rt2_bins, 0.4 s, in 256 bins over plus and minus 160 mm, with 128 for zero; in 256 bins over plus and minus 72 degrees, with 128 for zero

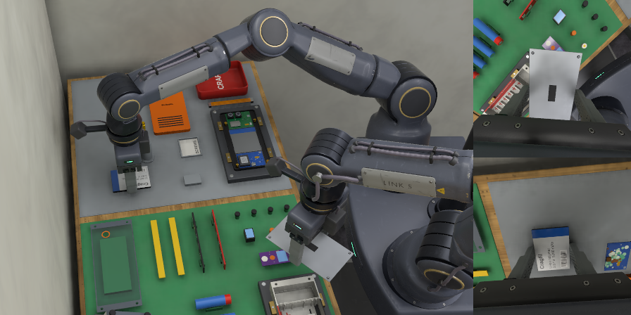R 644 -69 15, 0 0 -100, 16 -99 0, 57. L 311 178 121, 0 0 -100, -68 -73 0, 75. Base. Camera 512 827 1069, -7 -67 -74, -100 5 4

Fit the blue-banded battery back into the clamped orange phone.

0 128 128 142 128 128 128 139 128 128 128 128 128 128 105 128 128 128
